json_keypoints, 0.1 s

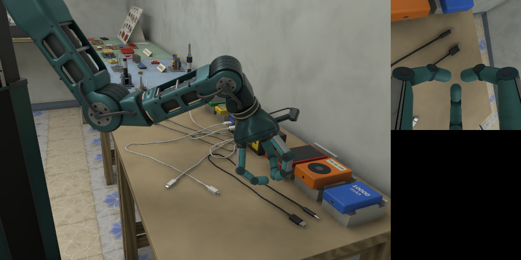R 620 76 925, 49 -30 -82, -10 -95 29, 18, tips 0 -17 137, 15 9 137, -15 9 137. Base. Camera 667 -522 1296, -32 85 -41, 93 36 2
{"arm": {"points": [561.7, 111.2, 1023.4, 621.9, 94.0, 919.2, 618.2, 57.6, 930.1], "thumb": [0.0, -17.4, 136.7], "index": [14.8, 8.6, 136.7], "middle": [-15.3, 8.8, 136.5]}, "base": [0.0, 0.0, 0.000]}

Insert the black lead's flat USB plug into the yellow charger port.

{"arm": {"points": [590.0, 113.9, 1010.4, 638.2, 101.5, 899.6, 634.0, 64.8, 908.4], "thumb": [0.0, -17.9, 136.9], "index": [14.5, 8.9, 136.7], "middle": [-15.2, 9.4, 136.6]}}
